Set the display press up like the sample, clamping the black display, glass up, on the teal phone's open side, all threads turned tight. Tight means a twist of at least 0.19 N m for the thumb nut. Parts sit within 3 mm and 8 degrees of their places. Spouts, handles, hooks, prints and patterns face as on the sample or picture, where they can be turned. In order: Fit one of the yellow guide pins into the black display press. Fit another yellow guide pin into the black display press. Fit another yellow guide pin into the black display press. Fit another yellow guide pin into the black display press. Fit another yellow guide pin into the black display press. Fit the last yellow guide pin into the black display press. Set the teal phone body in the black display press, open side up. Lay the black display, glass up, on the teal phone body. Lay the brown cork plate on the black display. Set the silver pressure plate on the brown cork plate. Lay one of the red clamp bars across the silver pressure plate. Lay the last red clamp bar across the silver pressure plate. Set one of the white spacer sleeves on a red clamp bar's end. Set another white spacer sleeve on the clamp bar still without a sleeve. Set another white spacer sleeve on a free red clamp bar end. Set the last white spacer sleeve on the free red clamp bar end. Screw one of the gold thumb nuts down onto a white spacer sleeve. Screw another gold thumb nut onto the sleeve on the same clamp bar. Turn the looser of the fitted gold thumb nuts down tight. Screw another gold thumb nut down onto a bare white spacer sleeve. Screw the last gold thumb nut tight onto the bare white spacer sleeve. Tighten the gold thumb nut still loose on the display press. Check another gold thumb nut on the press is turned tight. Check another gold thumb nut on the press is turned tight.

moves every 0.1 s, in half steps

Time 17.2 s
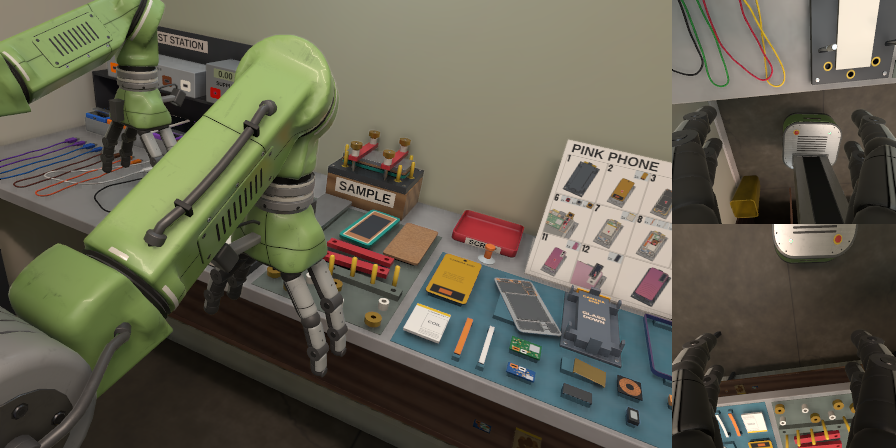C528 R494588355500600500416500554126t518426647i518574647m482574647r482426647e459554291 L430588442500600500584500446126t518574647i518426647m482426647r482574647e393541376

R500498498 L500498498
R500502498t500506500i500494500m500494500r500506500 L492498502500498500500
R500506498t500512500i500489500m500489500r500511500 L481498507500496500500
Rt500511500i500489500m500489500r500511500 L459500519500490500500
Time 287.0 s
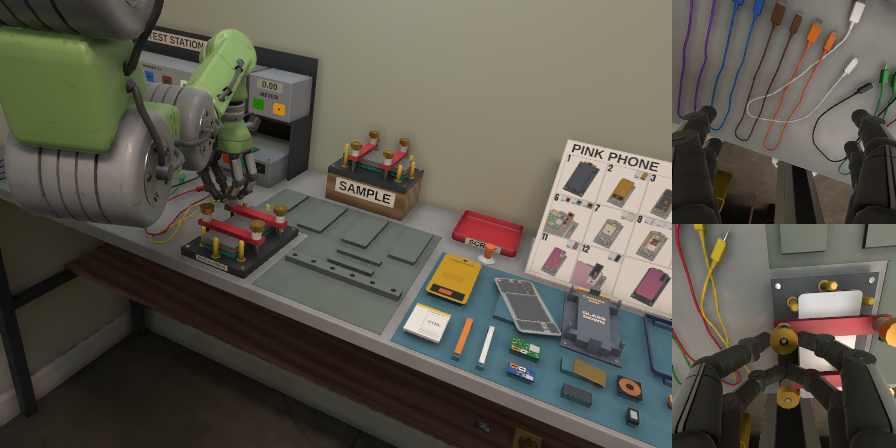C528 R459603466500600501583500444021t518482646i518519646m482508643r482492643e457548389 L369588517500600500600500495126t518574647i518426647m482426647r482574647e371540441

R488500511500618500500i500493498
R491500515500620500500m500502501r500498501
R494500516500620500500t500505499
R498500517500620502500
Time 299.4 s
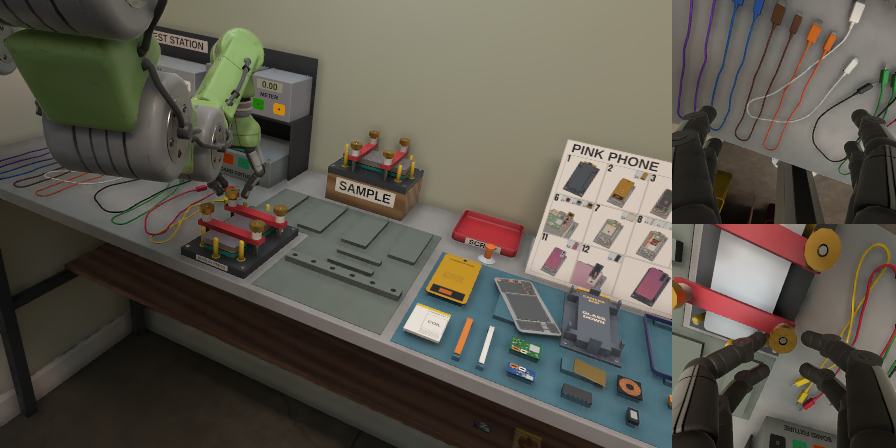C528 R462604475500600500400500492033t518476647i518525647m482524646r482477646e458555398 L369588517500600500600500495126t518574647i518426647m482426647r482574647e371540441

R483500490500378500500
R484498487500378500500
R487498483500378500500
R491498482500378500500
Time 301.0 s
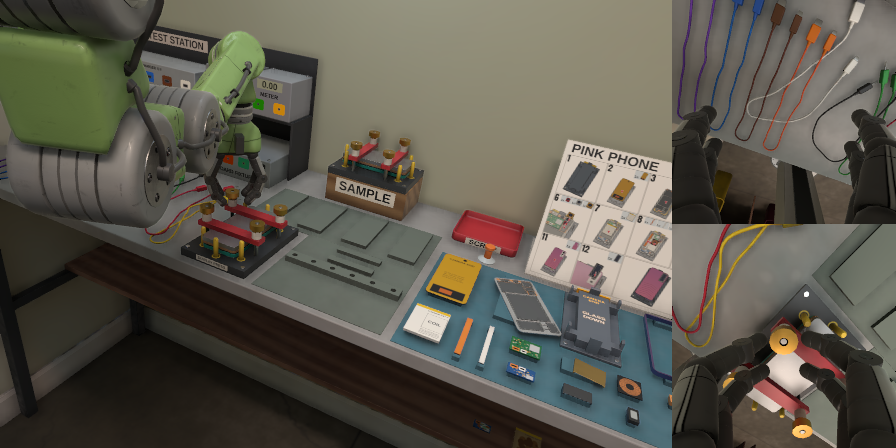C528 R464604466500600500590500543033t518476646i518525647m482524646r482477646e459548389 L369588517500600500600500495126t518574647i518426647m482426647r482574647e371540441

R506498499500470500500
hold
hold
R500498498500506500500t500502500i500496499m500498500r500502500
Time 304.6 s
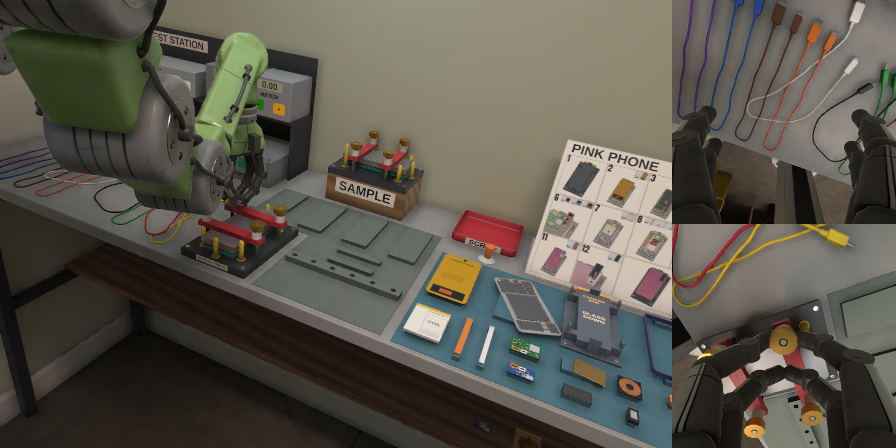C528 R465604467500600500575500566020t518482647i518518646m482506642r482494643e459564393 L369588517500600500600500495126t518574647i518426647m482426647r482574647e371540441

R498498492500530500500i500483493
hold
R501500498
hold
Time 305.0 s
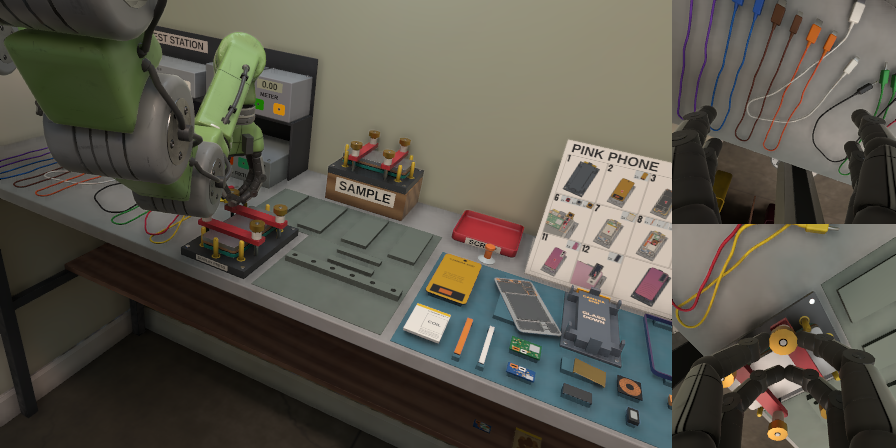C528 R465604466500600500583500555020t518482647i518518646m482506643r482494643e459565392 L369588517500600500600500495126t518574647i518426647m482426647r482574647e371540441

hold
R501498498500496500500t500510496i500487495m500496498r500504498
R501498498500492500500t500503499i500495499m500499500r500501500
R501498498500490500500t500499500i500501500m500501500r500499500
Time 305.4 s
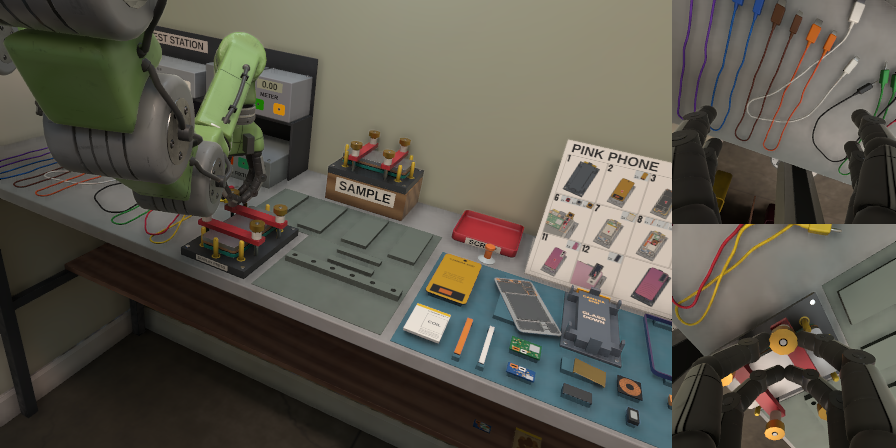C528 R465604466500600500581500558021t518481647i518518647m482507643r482493643e459565392 L369588517500600500600500495126t518574647i518426647m482426647r482574647e371540441

R504500499500482500500t500499500m500501500r500499500
R507500502500446500500t500498500i500502500m500502500r500498500
R510498508500406500500t500498500i500502500m500503500r500497500
R509498512500384500500t500495500i500505500m500508501r500492501
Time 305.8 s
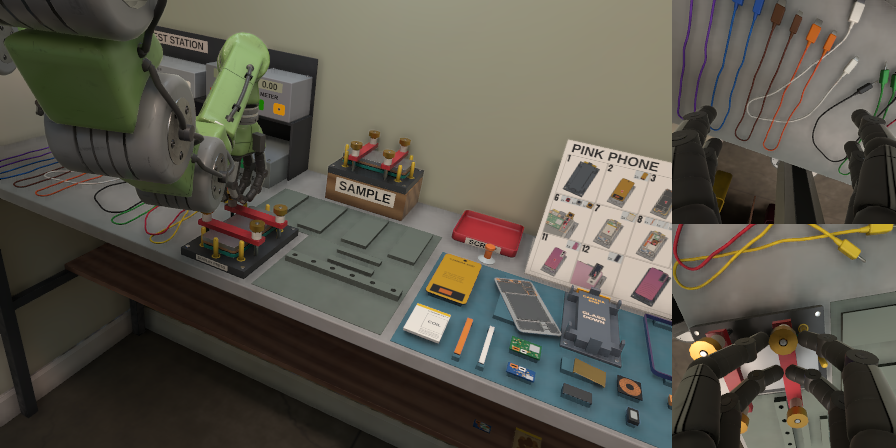C528 R466604468500600500546500589027t518478647i518521647m482509643r482491643e460563393 L369588517500600500600500495126t518574647i518426647m482426647r482574647e371540441

R506498515502380500500t500495499i500505499m500512502r500488502
R502498516502380500500t500497500i500503500m500512503r500488503
R500496515500380500500t501500500m500509502r500491502
R495496514500380500500
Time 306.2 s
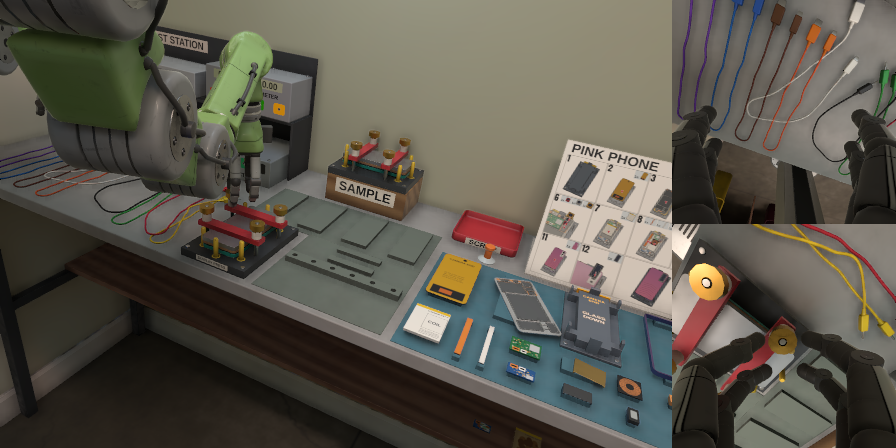C528 R466604472500600500462500592034t518475647i518525647m482522646r482479646e460560396 L369588517500600500600500495126t518574647i518426647m482426647r482574647e371540441

R491498513500380500500t500501500m500503501r500497501
R486498510502380500500
R485498508502380500500
R484500502500382500500m500501500r500499500
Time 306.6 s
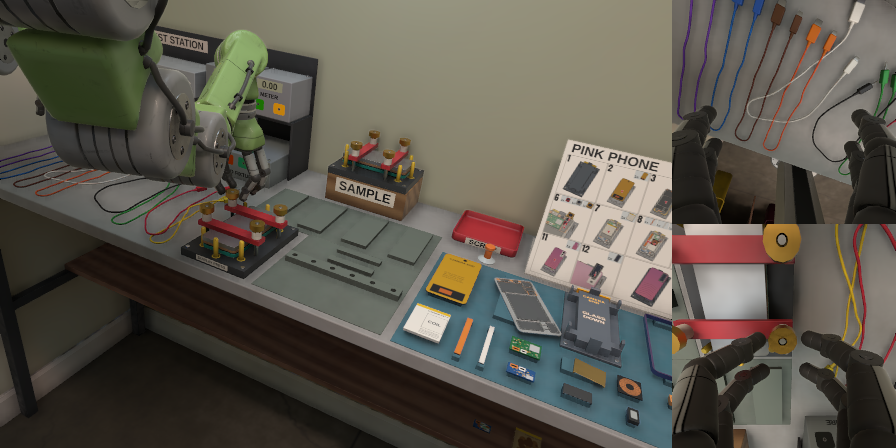C528 R463604475500600500405500531034t518475647i518525647m482524647r482476647e459557398 L369588517500600500600500495126t518574647i518426647m482426647r482574647e371540441

R484498500500380500500
R482498494500380500500
R482498492502380500500
R483498488502380500500
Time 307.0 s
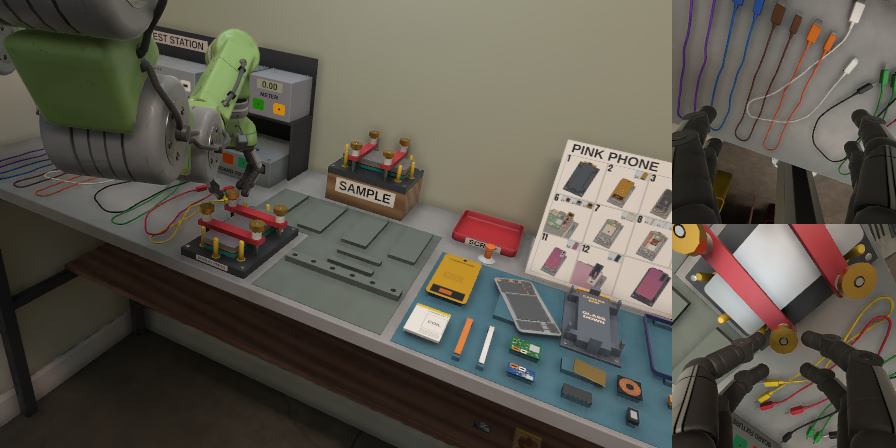C528 R460604474500600500415500448034t518475647i518525647m482524646r482476646e457555398 L369588517500600500600500495126t518574647i518426647m482426647r482574647e371540441

R486498485500380500500
R491498482500380500500
R493498479500380500500
R497498478500380500500
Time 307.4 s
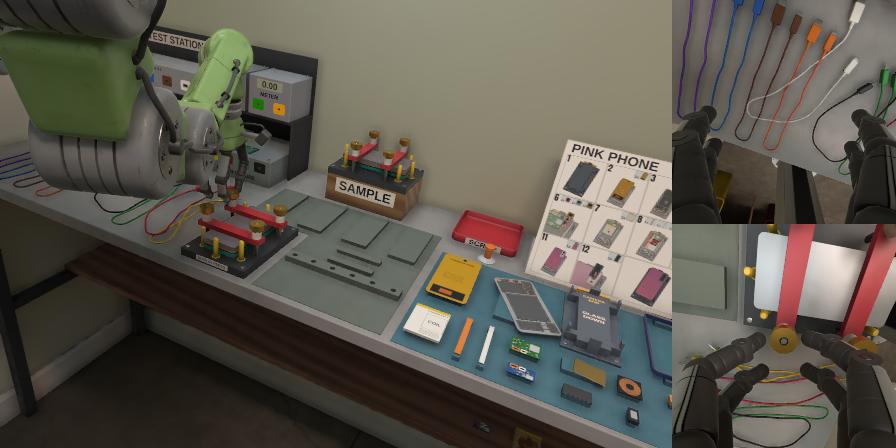C528 R457604471500600500484500401034t518475647i518525647m482524646r482476646e456555395 L369588517500600500600500495126t518574647i518426647m482426647r482574647e371540441

R501500479500388500500
R503498487500428500500
R500498494500472500500
hold
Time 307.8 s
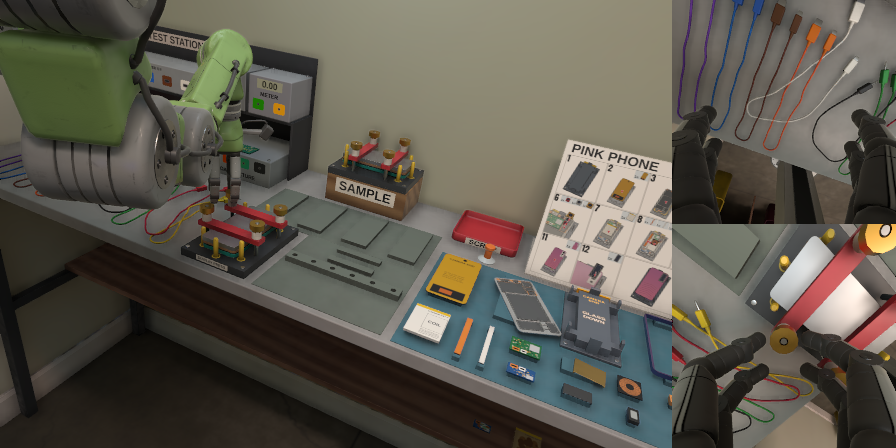C528 R458604469500600500527500404034t518475647i518525647m482524646r482476646e456554392 L369588517500600500600500495126t518574647i518426647m482426647r482574647e371540441

hold
R501498498500504500500t500503500i500497500m500498500r500503500
R501498498500508500500t500505500i500495500m500495500r500505500
R501498498502510500500t500505500i500495500
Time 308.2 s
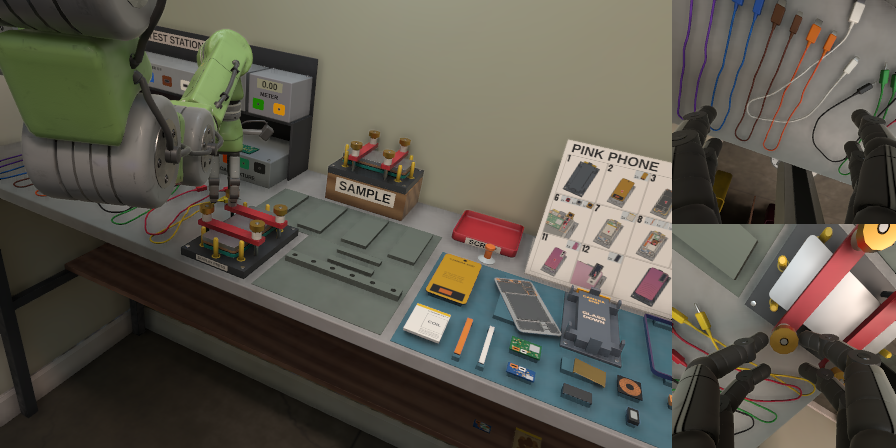C528 R458604469500600500523500403027t518479647i518522647m482522646r482479646e456554393 L369588517500600500600500495126t518574647i518426647m482426647r482574647e371540441

R500498500502516500500t500505500i500495500m500495500r500505500
R500500506500554500500t500502500i500499500m500495500r500505500
R501500512500594500500t500504499i500495499m500496499r500504499
R504500516500614500500t500509497i500485495m500489496r500511496
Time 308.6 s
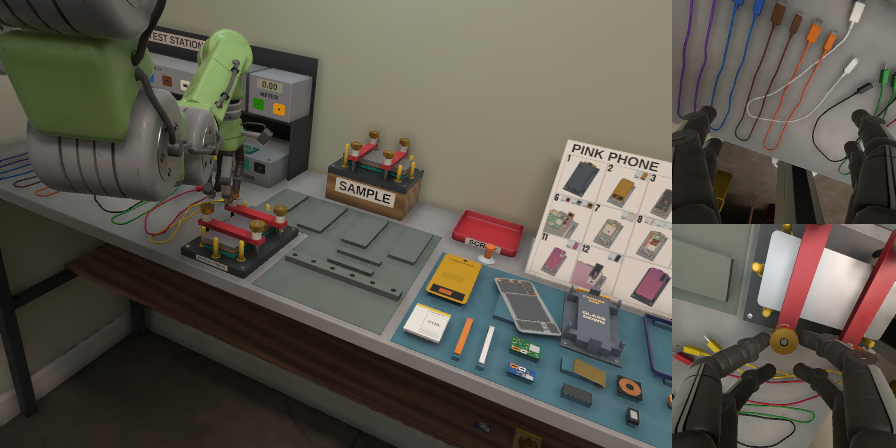C528 R458604471500600500477500403023t518481647i518520647m482516646r482484646e456555394 L369588517500600500600500495126t518574647i518426647m482426647r482574647e371540441

R508498515500620500500t500515494i500477491m500482492r500518492
R511498512500622500500t500515494i500477490m500482492r500518492
R515496509502620500500t500517493i500475489m500486494r500514494
R516496506502620501500
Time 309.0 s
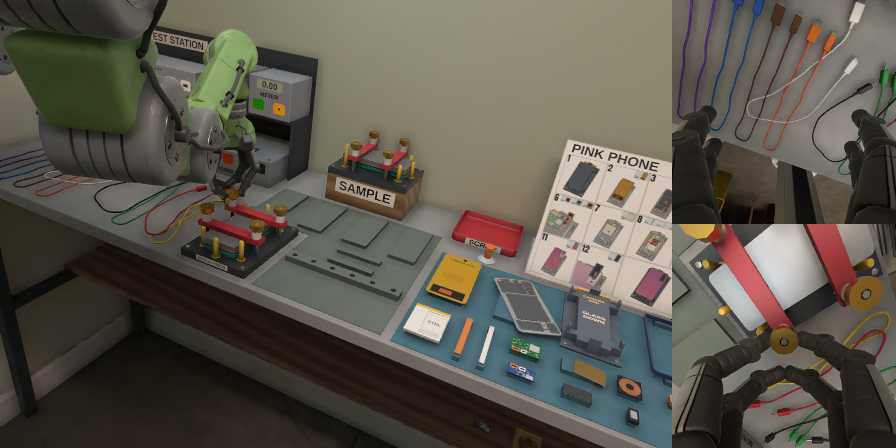C528 R460604474500600500411501454020t518483646i518518646m482506642r482495642e457555397 L369588517500600500600500495126t518574647i518426647m482426647r482574647e371540441

R517496504500620502500
R518496499500620500500i500476490r500510495
R517496496500620500500t501516494m500491496r500509496
R516496492500618500500i500477491
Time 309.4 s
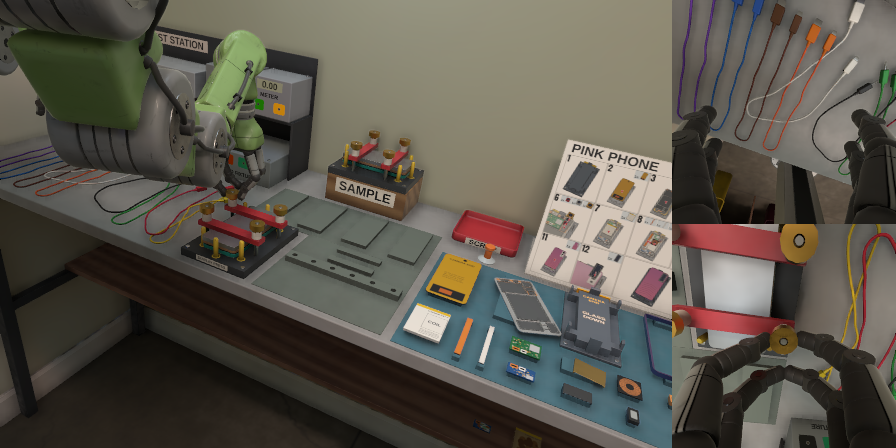C528 R464604474500600500407500538020t518482647i518518646m482506642r482495642e459557398 L369588517500600500600500495126t518574647i518426647m482426647r482574647e371540441

R515498488500620500500t501515494i500478491m500492496r500508496
R515498484500620500500t500515494i500480492m500493497r500507497
R510498481500620500500t500514495i500481493m500494498r500506498
R507498480500620500500i500482493m500495498r500505498
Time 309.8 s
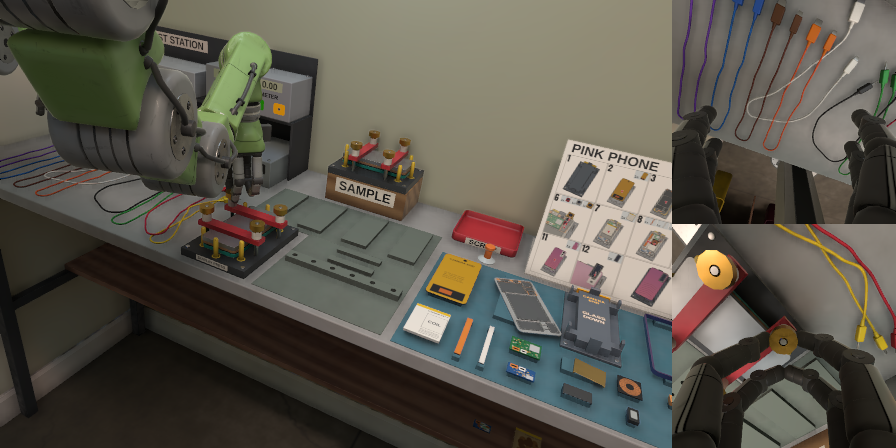C528 R466604471500600500469500595020t518482647i518518647m482506643r482494643e460560397 L369588517500600500600500495126t518574647i518426647m482426647r482574647e371540441

R503498479500620502500t500513495i500483493
R499498480500620502500t500512495i500484494m500496498r500504498
R495498481500620500500t500511496i500485495m500498499r500502499
R491498482500620500500i500486495
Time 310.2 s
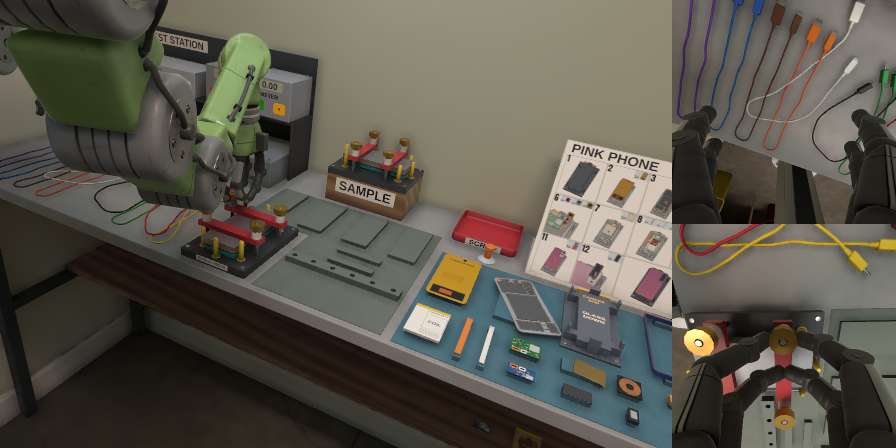C528 R466605468500600500552500586020t518481647i518518647m482507643r482494643e460563394 L369588517500600500600500495126t518574647i518426647m482426647r482574647e371540441

R490498484500612500500
R491498490500572500500
R497498495500528500500
hold
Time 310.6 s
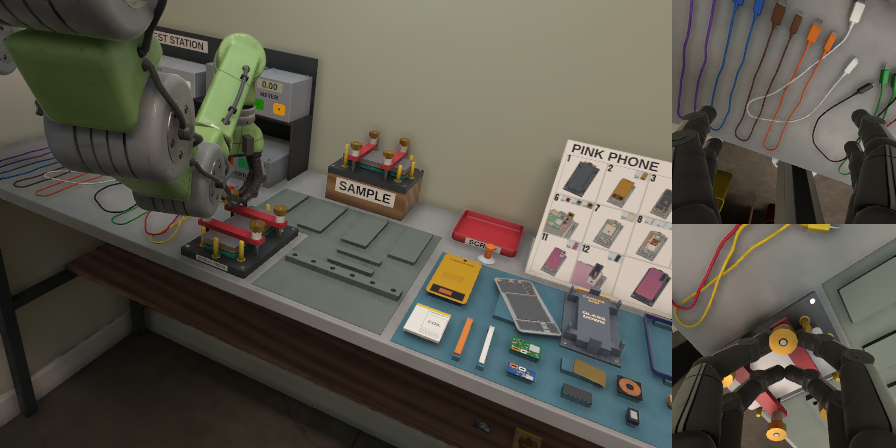C528 R465605466500600500583500556020t518482647i518518647m482507643r482494643e459565392 L369588517500600500600500495126t518574647i518426647m482426647r482574647e371540441

hold
R501498498500496500500t500509497i500489496m500498499r500502499
R501498498500492500500t500503499i500496499m500499500r500501500
R501498498500490500500t500499500i500501500m500501500r500499500
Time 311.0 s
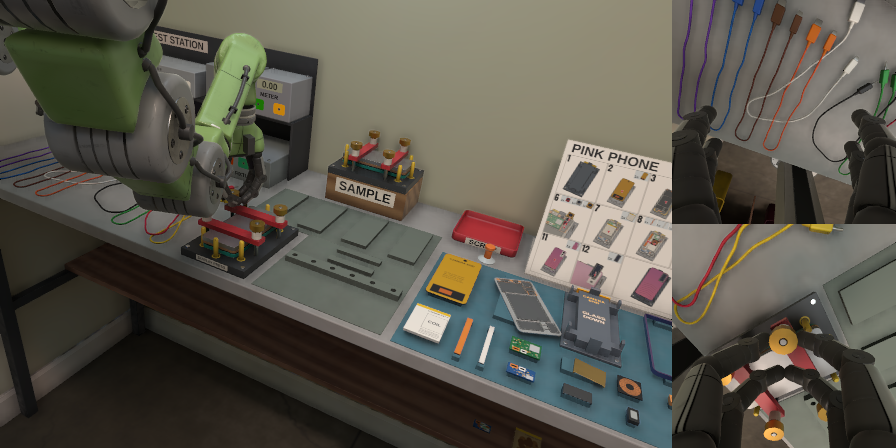C528 R465604466500600500581500559022t518481647i518519647m482507643r482493643e459565393 L369588517500600500600500495126t518574647i518426647m482426647r482574647e371540441

R502498500500490500500t500499500i500501500
R502498500502490500500t500498500i500502500m500502500r500498500
R502498500502484500500t500498500i500502500m500503500r500497500
R505498503500448500500t500495500i500505500m500509501r500491501
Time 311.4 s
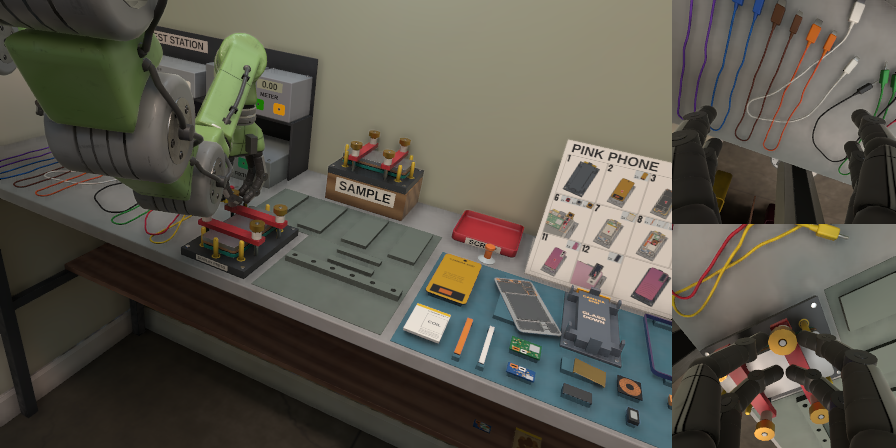C528 R465604467500600500573500568027t518478647i518521647m482509643r482491643e459565393 L369588517500600500600500495126t518574647i518426647m482426647r482574647e371540441

R510498508500408500500t500494499m500512502r500487502
R509498512500386500500t500497500m500512503r500488503
R505498513500382500500m500509502r500491502
R501496514500382500500t500502500
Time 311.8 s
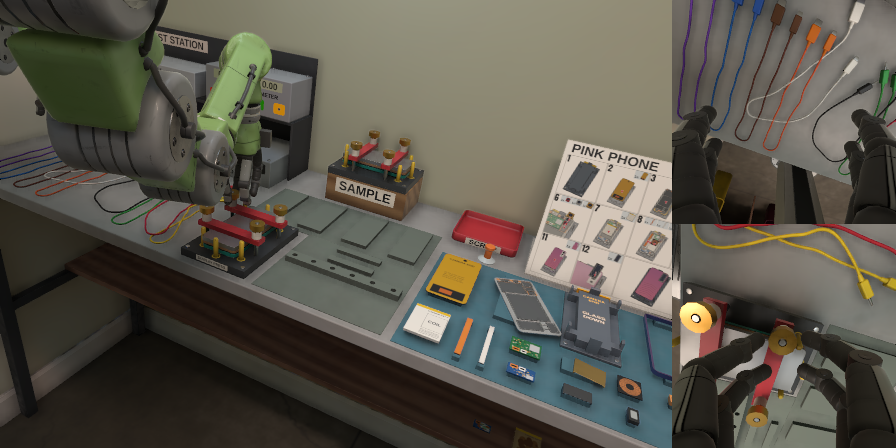C528 R467604470500600500502500600035t518474647i518525647m482522646r482478646e460562395 L369588517500600500600500495126t518574647i518426647m482426647r482574647e371540441

R500498515500382500500m500503501r500497501
R495498514502380500500
R491498513502382500500
R486498510500382500500r500499500
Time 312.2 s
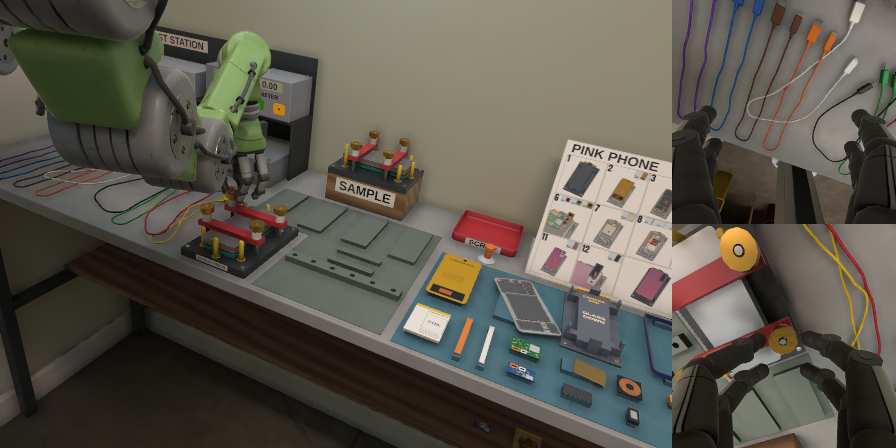C528 R465604474500600500426500567033t518475647i518525647m482524647r482476647e460558397 L369588517500600500600500495126t518574647i518426647m482426647r482574647e371540441

R485498508500382500500
R482498502500380500500
R483498498502382500500
R482498494500382500500
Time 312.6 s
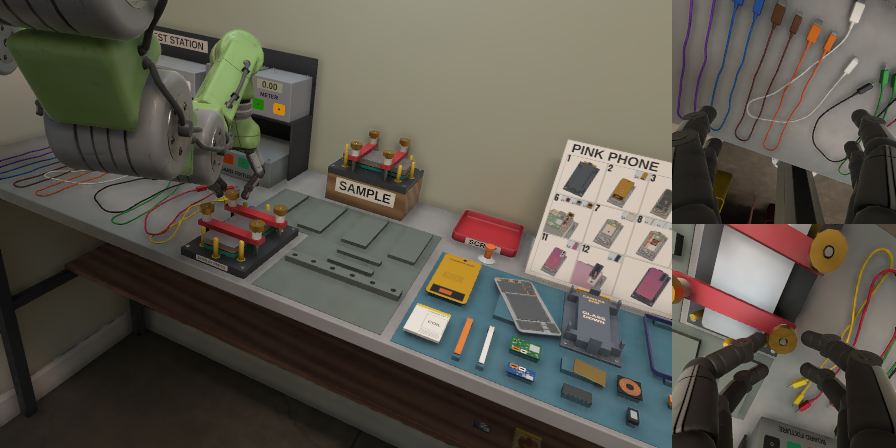C528 R462604475500600500401500488033t518476647i518525647m482524647r482475647e458556398 L369588517500600500600500495126t518574647i518426647m482426647r482574647e371540441

R483498492500382500500
R485498489500382500500
R486498485500382500500
R489498482502380500500
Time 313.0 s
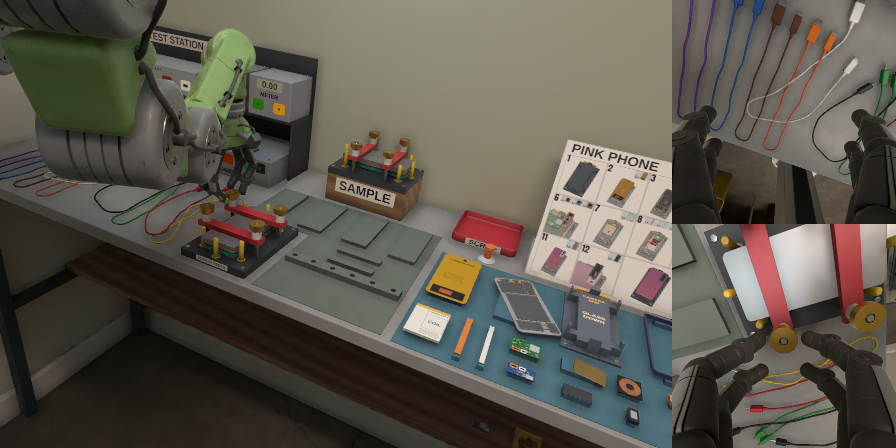C528 R458604473500600500444500417033t518476647i518525647m482524647r482475647e457555397 L369588517500600500600500495126t518574647i518426647m482426647r482574647e371540441

R493498481500382500500
R497498478500382500500
R501498479500382500500
R505500478500382500500
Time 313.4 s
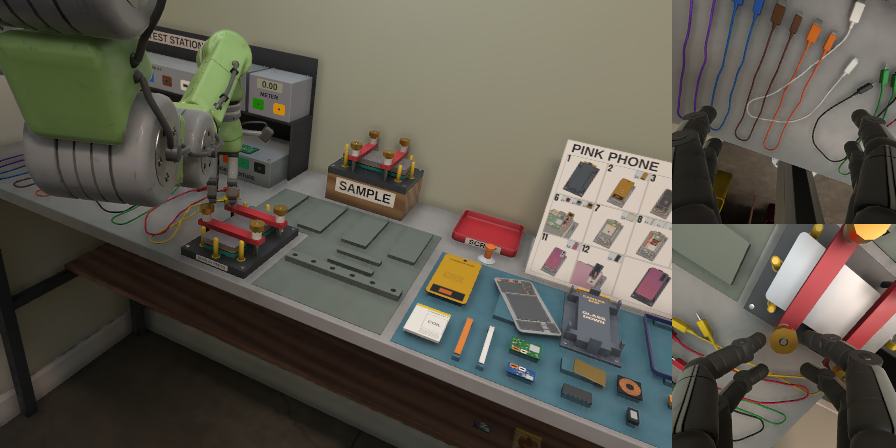C528 R458604469500600500526500403033t518476647i518525647m482524647r482475647e456555393 L369588517500600500600500495126t518574647i518426647m482426647r482574647e371540441

R508498482500382500500
R512498483500382500500
R515498484500382500500
R515500488500382500500
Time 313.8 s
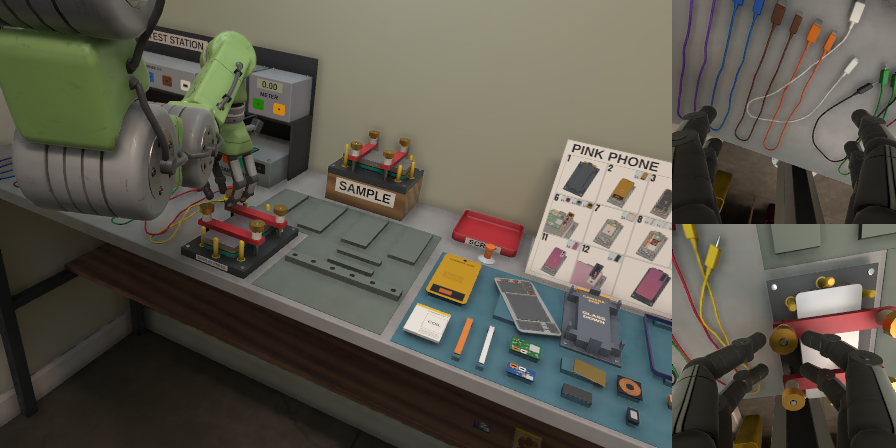C528 R460604466500600500589500455033t518476647i518525647m482524647r482475647e457553390 L369588517500600500600500495126t518574647i518426647m482426647r482574647e371540441

R518500491500380500500
R519498495500380500500
R518498499500390500500
R512498499500430500500e505478503 Le500502502
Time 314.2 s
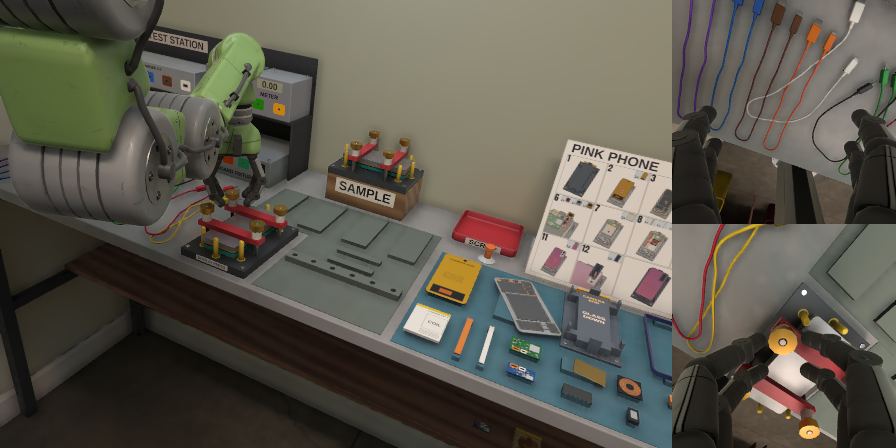C528 R464604466500600500594500533033t518476647i518525647m482524647r482475647e458550389 L369588517500600500600500495126t518574647i518426647m482426647r482574647e371540441

R504498499502472500500
hold
hold
R499498496500498500500t500503500i500496500m500497500r500503500
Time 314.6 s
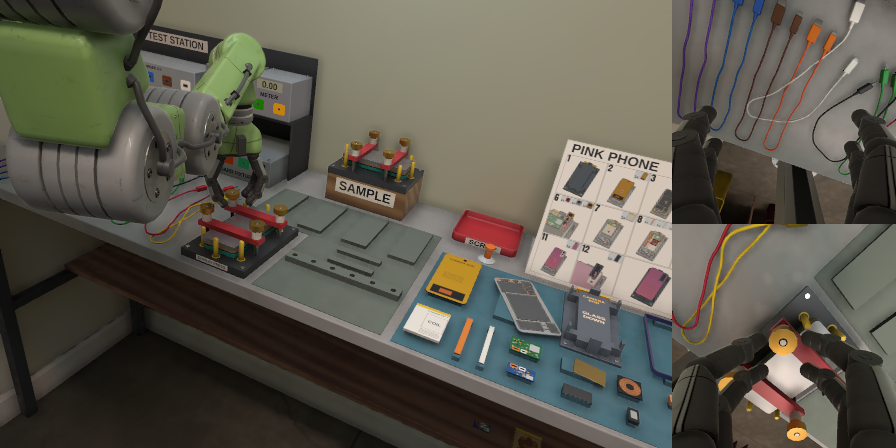C528 R464604466500600501592500538033t518476647i518525647m482524647r482475647e459549388 L369588517500600500600500495126t518574647i518426647m482426647r482574647e371540441

Rt500509500i500490500m500492500r500508500
R501498496500502500500t500512500i500487500m500488500r500512500
R500498498500506500500t500503499i500494498m500495499r500505499
R499498496500508500500t500512494i500480490m500482492r500518492
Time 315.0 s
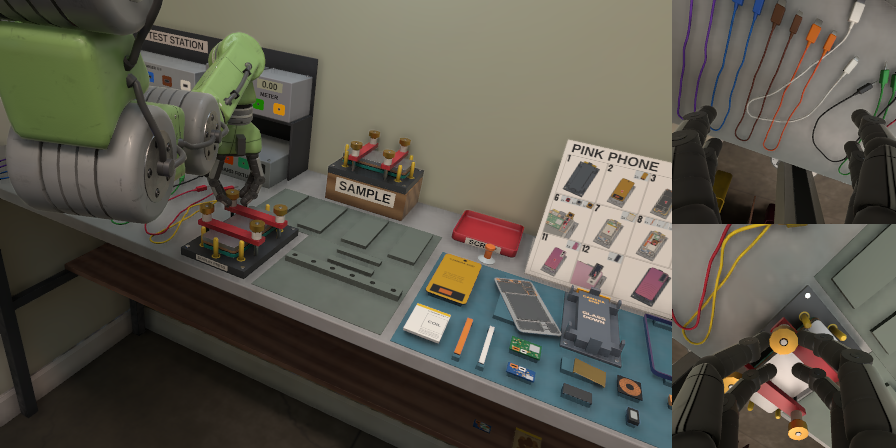C528 R464604466500600500593500537022t518481647i518519648m482515646r482485646e458549389 L369588517500600500600500495126t518574647i518426647m482426647r482574647e371540441

R499498496500516500500t501525486i500463478m500469481r500531481
R493498496500552500500t501532481i500455469m500462473r500538473
R486496495500590500500i500456471m500471480r500528480
R483496498502608500500t500533482i500454470m500470480r500529481
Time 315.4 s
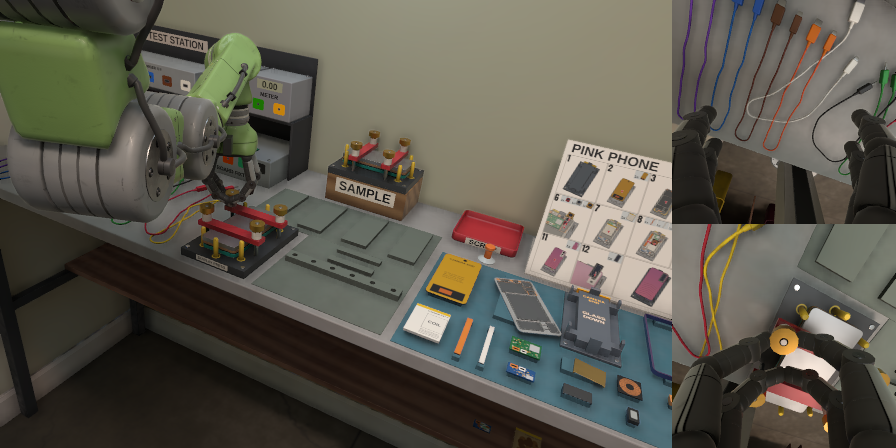C528 R462605465500600500600500493019t519483645i518518646m482504640r482495640e458550388 L369588517500600500600500495126t518574647i518426647m482426647r482574647e371540441

R484496502502612501500
R485496506500614502500
R485496508500614500500
R488496511500614500500
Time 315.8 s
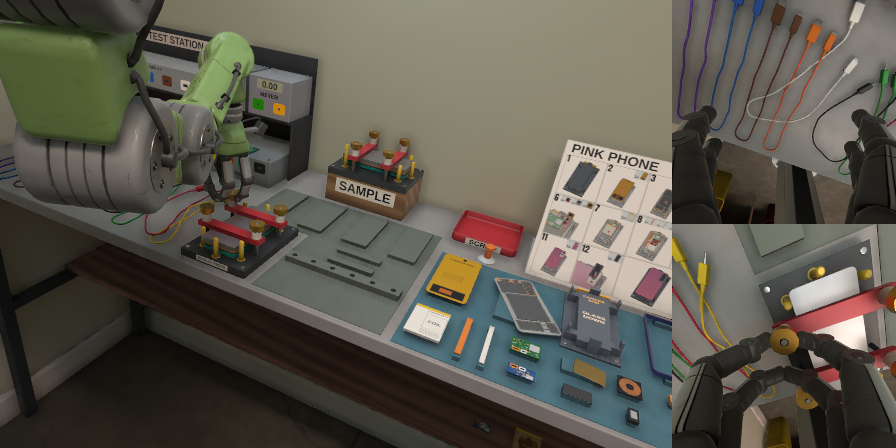C528 R458605467500600500563500423019t518483645i518518646m482504641r482495641e457553390 L369588517500600500600500495126t518574647i518426647m482426647r482574647e371540441

R492496510502606500500
R495496505502568500500
R498496500500528500500
hold
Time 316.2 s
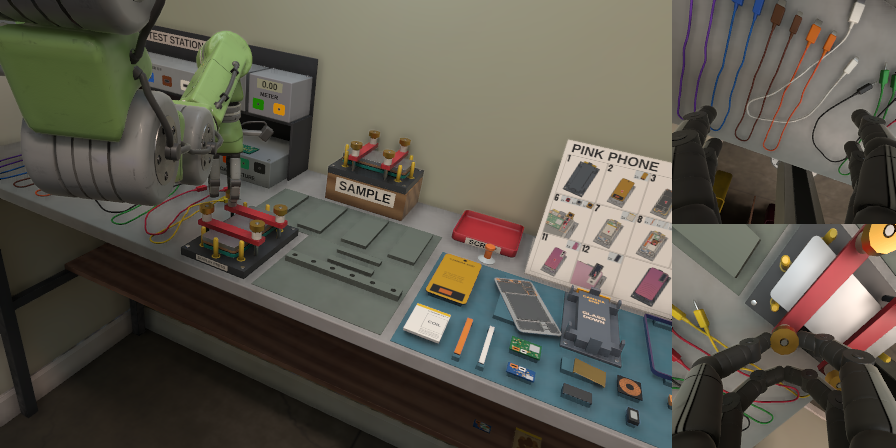C528 R458605469500600500528500404019t518483646i518518646m482504641r482495641e456554392 L369588517500600500600500495126t518574647i518426647m482426647r482574647e371540441

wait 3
R499494496
hold
hold
R499494504502550500500
R499494511502598500500
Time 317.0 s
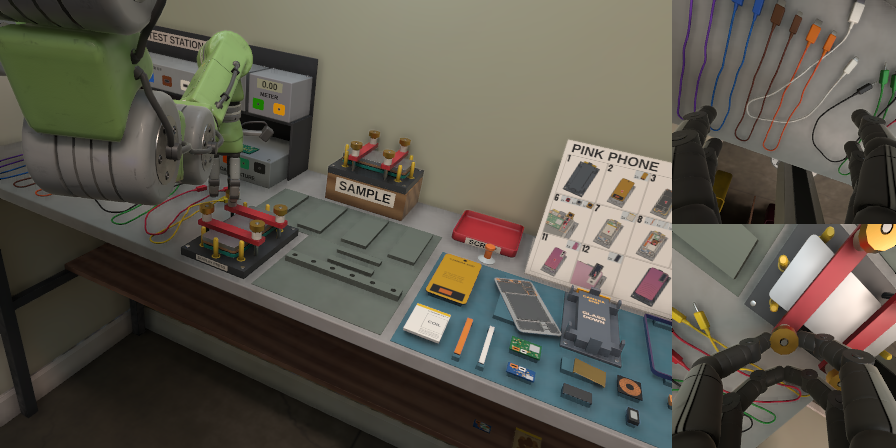C528 R458605469500600500516500401019t518483646i518518646m482504641r482495641e456554393 L369588517500600500600500495126t518574647i518426647m482426647r482574647e371540441

R501494514500620500500
R505494513500614500500
R504494507500574500500
R500494502502532500500
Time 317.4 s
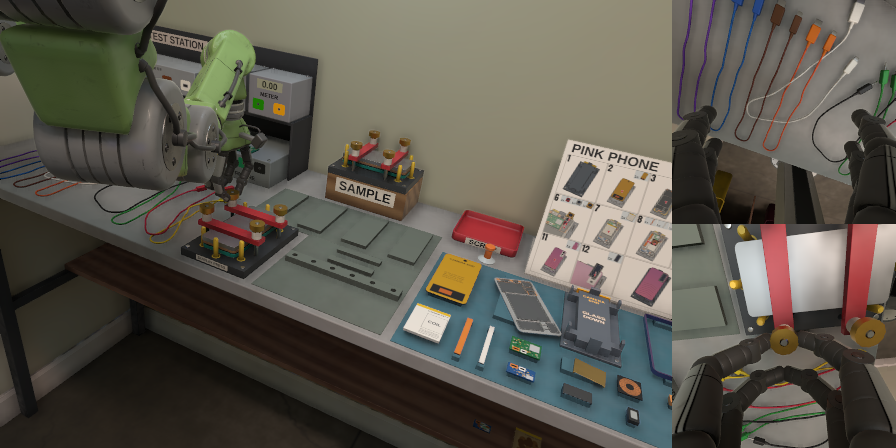C528 R458605472500600500447500415019t517483646i518518646m482504641r482495641e457555396 L369588517500600500600500495126t518574647i518426647m482426647r482574647e371540441

hold
hold
R500494498500506500500t501525487i500463479m500477485r500524485
R500494498500510500500t501509497i500486495m500491496r500509496
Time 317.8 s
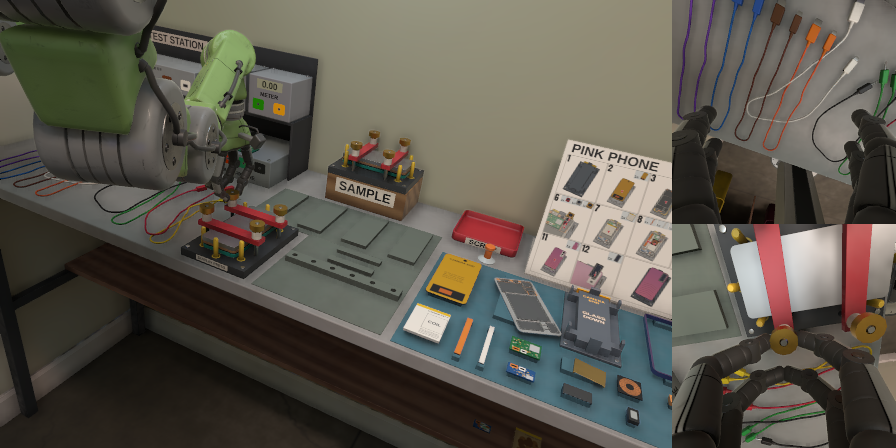C528 R458605473500600500444500417019t517483646i518518646m482504641r482495641e457555396 L369588517500600500600500495126t518574647i518426647m482426647r482574647e371540441

R500494498500510500500t500499500i500500501m500500501r500500501
R500494498500508500500i500501500m500501500r500499500
R500496498500506500500t501499499i500501499m500501499r500499499
R501496498500504498500t501499499i500502499m500501499r500498499
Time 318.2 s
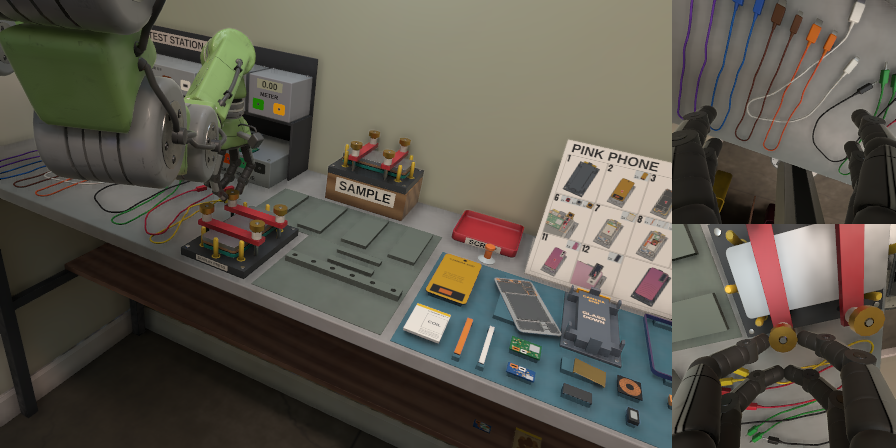C528 R458604473499600500440500420025t516480646i518520647m482507642r482492642e457554396 L369588517500600500600500495126t518574647i518426647m482426647r482574647e371540441

R501484498t501495500i500505500m500508501r500492501
R503472495500496500500t501494500i500505500m500513503r500488503
R509472487500476500500i500503500m500514504r500487504
R515478480500452500500t501499500m500511503r500490503
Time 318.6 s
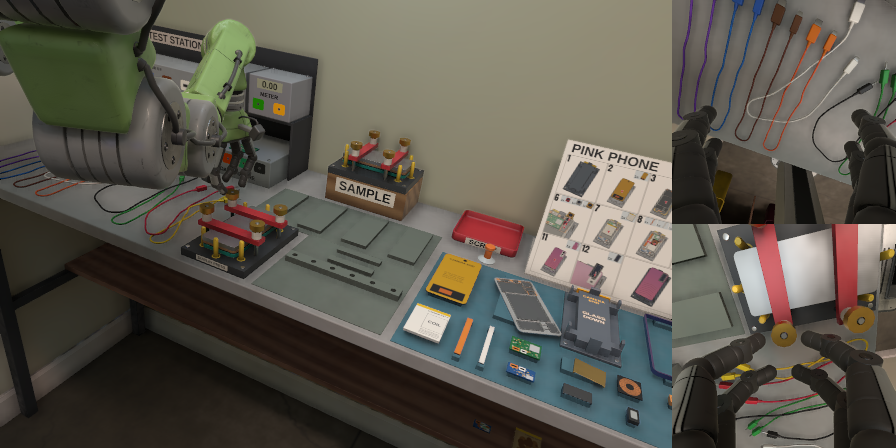C528 R459600472500600500444500417035t518474646i518525647m482517644r482482644e457553396 L369588517500600500600500495126t518574647i518426647m482426647r482574647e371540441

R526488471500424500500m500507502r500494502
R532496463500402500500r500496501
R539498459500390500500
R544498460500386500500
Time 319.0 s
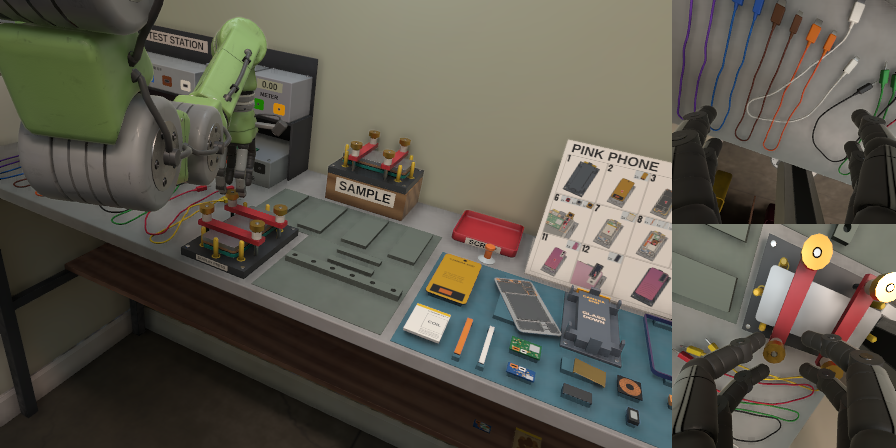C528 R465598466500600500506500400034t518475646i518525647m482524646r482476646e459553390 L369588517500600500600500495126t518574647i518426647m482426647r482574647e371540441

R546500462500386500500
R550500463500386498500
R553498464500386498500
R553498466500388500500
